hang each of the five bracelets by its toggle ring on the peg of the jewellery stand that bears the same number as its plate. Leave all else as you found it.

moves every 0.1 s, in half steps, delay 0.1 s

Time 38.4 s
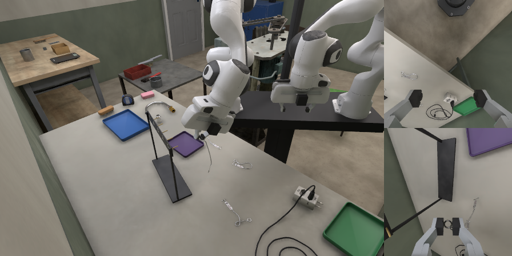C537 R498625406450585485581552527013e536531519 L595625440500600500599500486080e689535503

R499476471450564494500
R498480470449562492500
R500482469448562491500
R498482470447560489500
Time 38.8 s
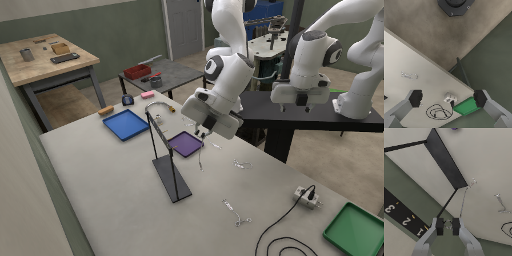C537 R498620400446581479582545464013e537532518 L595625440500600500599500486080e689535503

R496482471449556488500
R483484471453552488500
R475490468461544489500
R465496471469532491500
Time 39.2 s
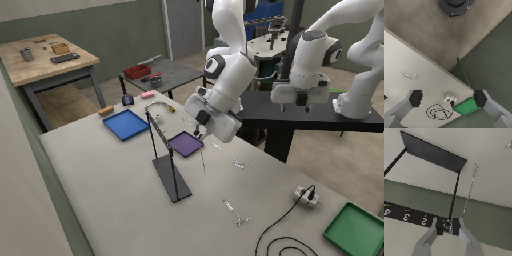C537 R495616393443578473559516421013e537534514 L595625440500600500599500486080e689535503

R463496476477522494500
R469498484485514497500
R481500489493508499500
R490500494496504500500
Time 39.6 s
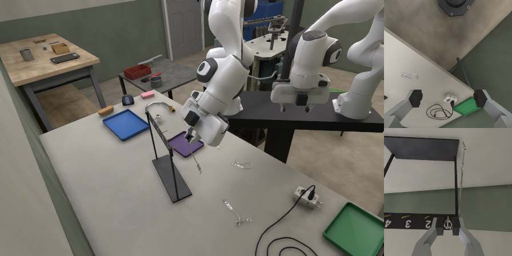C537 R488616388442576470546501411013e535536511 L595625440500600500599500486080e689535503

hold
hold
hold
hold
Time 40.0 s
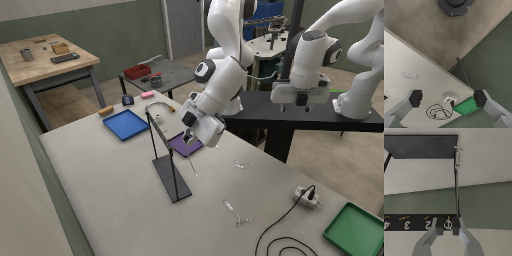C537 R488616387441575470545500411013e535536510 L595625440500600500599500486080e689535503

hold
hold
hold
hold
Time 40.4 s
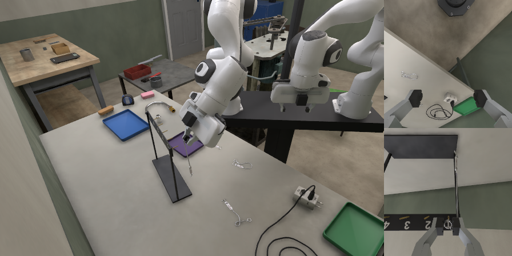C537 R488616387441575470545500411013e535536510 L595625440500600500599500486080e689535503

hold
hold
hold
hold
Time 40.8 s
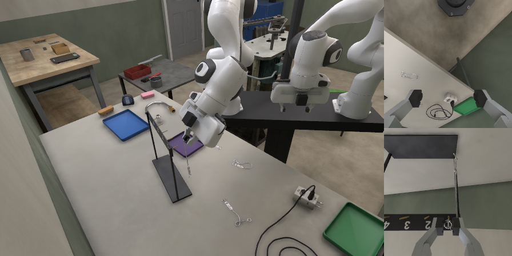C537 R488616387441575470545500411013e535536510 L595625440500600500599500486080e689535503

hold
hold
hold
hold
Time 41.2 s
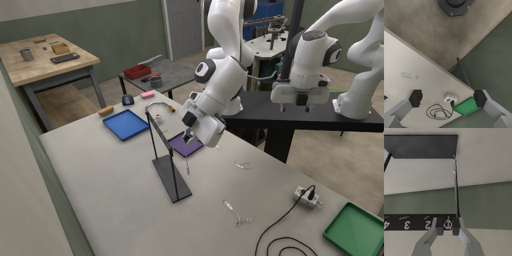C537 R488616387441575470545500411013e535536510 L595625440500600500599500486080e689535503

hold
hold
hold
hold
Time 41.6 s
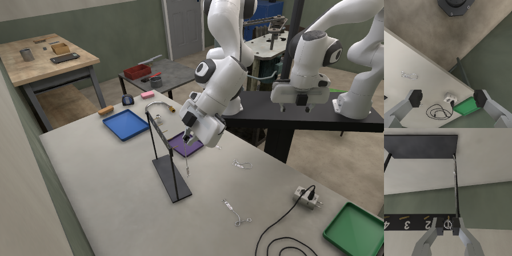C537 R488616387441575470545500411013e535536510 L595625440500600500599500486080e689535503

hold
hold
R494504496
R487508491
R478510487
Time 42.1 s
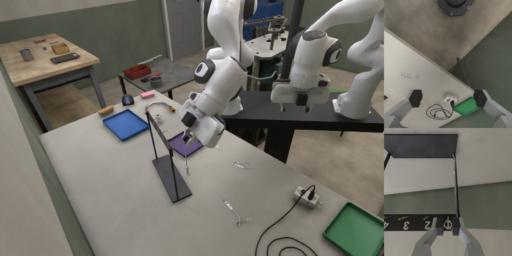C537 R486616386441575470545500411013e534537509 L595625440500600500599500486080e689535503

R472510485500498500500
R473506487
R476506488500500500500
R484504490
